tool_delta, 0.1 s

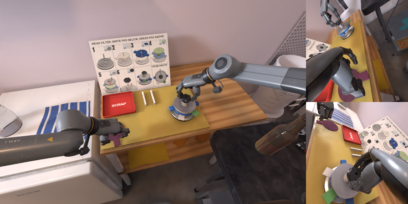R 160 505 455, 0 100 -1, -91 0 42, 39, tips 17 20 123, 26 76 125, 6 74 124, -14 43 57. L -161 577 276, -1 100 0, -85 -1 -52, 27, tips 17 -16 108, 27 -76 109, 6 -44 75, -13 -40 67. Base. Head -5 50. Camera 628, 0 77 64, 100 0 0

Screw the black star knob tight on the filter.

R501501499500500500485t502513498i500492499m500494499r500499501 L500500500500500500501t500500500i500500500m500500500r500500499 B500500500 E500499
